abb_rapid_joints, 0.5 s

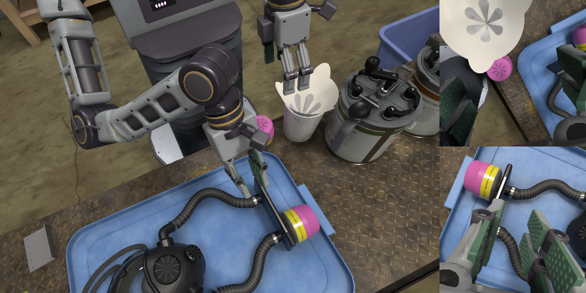R joints 48 13 -38 104 -152 108 40, 625 -47 209, 46 7 -89, 10 -99 -3, 30. L joints 77 38 -58 120 -97 115 -24, 469 114 285, 15 3 -99, 98 -15 14, 99. Torso joints 235. Camera 815 -145 720, -48 13 -87, 40 91 -9
T_ROB_R: MoveAbsJ [48.1,13.2,-38.0,104.4,-152.3,108.5,40.4], vmax, fine, tool0;
T_ROB_R: g_MoveTo 29.9;
T_ROB_L: MoveAbsJ [77.2,38.4,-58.1,119.7,-97.2,115.3,-24.0], vmax, fine, tool0;
T_ROB_L: g_MoveTo 99.0;
Set_torso [234.8];

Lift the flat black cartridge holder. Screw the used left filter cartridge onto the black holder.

T_ROB_R: MoveAbsJ [58.0,13.6,-53.5,91.1,-145.8,100.9,52.3], vmax, fine, tool0;
T_ROB_L: MoveAbsJ [89.6,33.5,-84.6,116.6,-91.0,102.4,-20.6], vmax, fine, tool0;
